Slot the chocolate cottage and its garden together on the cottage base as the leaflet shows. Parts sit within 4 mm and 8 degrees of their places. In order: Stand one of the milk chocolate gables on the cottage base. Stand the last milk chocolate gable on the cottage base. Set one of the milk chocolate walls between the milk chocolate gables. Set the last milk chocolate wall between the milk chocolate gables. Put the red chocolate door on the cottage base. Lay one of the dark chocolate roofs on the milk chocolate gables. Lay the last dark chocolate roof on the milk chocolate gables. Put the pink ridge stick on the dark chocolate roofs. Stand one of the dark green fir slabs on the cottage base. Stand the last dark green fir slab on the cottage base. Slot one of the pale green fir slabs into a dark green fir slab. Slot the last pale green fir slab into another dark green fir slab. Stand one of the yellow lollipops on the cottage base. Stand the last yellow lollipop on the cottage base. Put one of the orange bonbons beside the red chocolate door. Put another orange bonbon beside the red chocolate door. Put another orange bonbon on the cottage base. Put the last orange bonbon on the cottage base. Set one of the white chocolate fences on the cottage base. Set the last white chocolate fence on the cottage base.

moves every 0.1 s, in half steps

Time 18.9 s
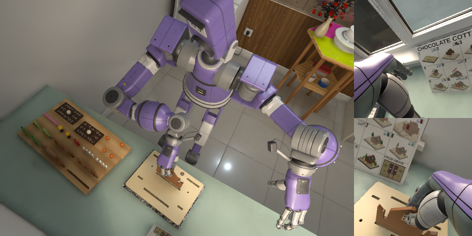C555 R528731342519597486445499416002t515539624i523556625m506556625r490543556e468703405 L598667296500600500497500600096t515512623i521394624m504394625r487393622e647668346

R500500500498500501500
R500504500499502503500
R500506500
R500508500
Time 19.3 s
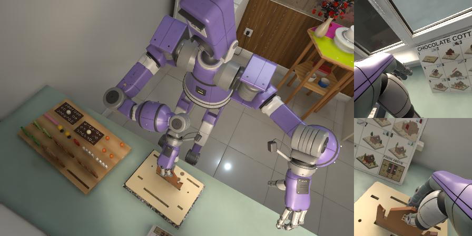C555 R528732342518597486445498417002t515539624i523556625m506555625r490543556e468703404 L598667296500600500497500600096t515512623i521394624m504394625r487393622e647668346

R500510500
R500510500
R500510500
R500510500499500503500
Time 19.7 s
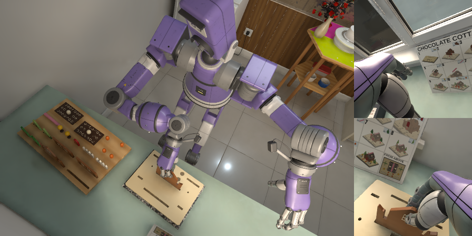C555 R528734342518597486445498417002t515539624i523556625m506555625r490543556e468704405 L598667296500600500497500600096t515512623i521394624m504394625r487393622e647668346

R500510500
R500508500500500500500
R500508500
R500500500
hold
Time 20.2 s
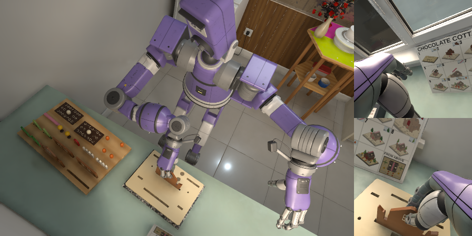C555 R528735342517597486445497417002t515538624i523556625m506555625r490543556e469705406 L598667296500600500497500600096t515512623i521394624m504394625r487393622e647668346

hold
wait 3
R500492500
R500486500
R500484500
